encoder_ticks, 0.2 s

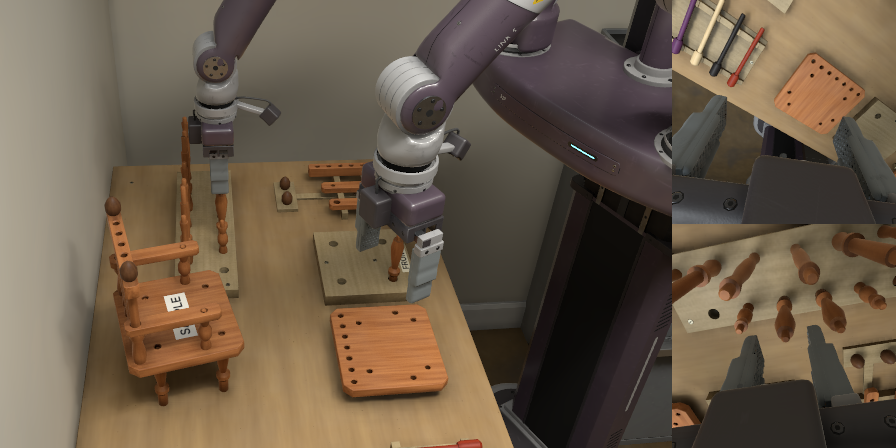R joints 23 61 13 75 0 31 2, 495 -371 139, -1 0 -100, -41 -91 0, 40. L joints -11 35 10 91 0 43 11, 495 105 308, 0 0 -100, 0 -100 0, 94. Torso joints 867. Base. Camera 970 667 925, -45 -65 -61, -84 53 6
2307,2741,2195,2902,2047,2403,2065,40,1925,2448,2167,3085,2048,2540,2171,94,867,0,0,2048

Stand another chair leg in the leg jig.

2307,2749,2196,2897,2047,2400,2065,40,1925,2448,2166,3085,2048,2541,2172,94,867,0,0,2048
